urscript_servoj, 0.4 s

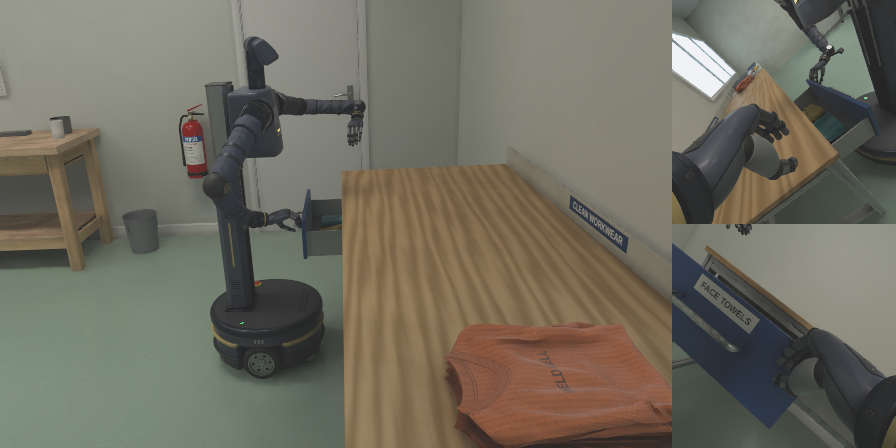R joints -33 51 -61 109 66 56 -51, 184 -146 691, 61 27 -75, 68 30 67, 13, tips 15 33 125, 21 61 126, 4 61 126, -12 60 121, -27 64 109. L joints 45 74 -47 84 134 -91 -92, 426 369 934, -5 -30 -95, 14 94 -31, 38, tips 15 -21 125, 21 -73 126, 4 -73 125, -13 -74 122, -28 -75 109. Torso joints 664. Base. Camera 479 -2319 1490, -5 94 -34, 100 4 -4
servoj([-0.5693, 0.8925, -1.0628, 1.9053, 1.1466, 0.9775, -0.8984]) # right
rq_move(221) # right
set_thumb([0.015, 0.033, 0.125]) # right
set_index([0.021, 0.061, 0.126]) # right
set_middle([0.004, 0.061, 0.126]) # right
set_ring([-0.012, 0.060, 0.121]) # right
set_little([-0.027, 0.064, 0.109]) # right
servoj([0.7864, 1.2898, -0.8130, 1.4734, 2.3324, -1.5904, -1.6122]) # left
rq_move(155) # left
set_thumb([0.015, -0.021, 0.125]) # left
set_index([0.021, -0.073, 0.126]) # left
set_middle([0.004, -0.073, 0.125]) # left
set_ring([-0.013, -0.074, 0.122]) # left
set_little([-0.028, -0.075, 0.109]) # left
set_torso([0.664])
set_base([0.000, 0.000, 0.0000])

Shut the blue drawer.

servoj([-0.4895, 0.8940, -1.0428, 1.9270, 1.2286, 0.9019, -0.9216]) # right
set_index([0.021, 0.060, 0.126]) # right
set_ring([-0.013, 0.064, 0.122]) # right
servoj([0.7872, 1.2886, -0.8132, 1.4718, 2.3319, -1.5914, -1.6120]) # left
set_middle([0.004, -0.074, 0.125]) # left
set_little([-0.028, -0.076, 0.109]) # left
set_base([0.000, 0.000, 0.0003])
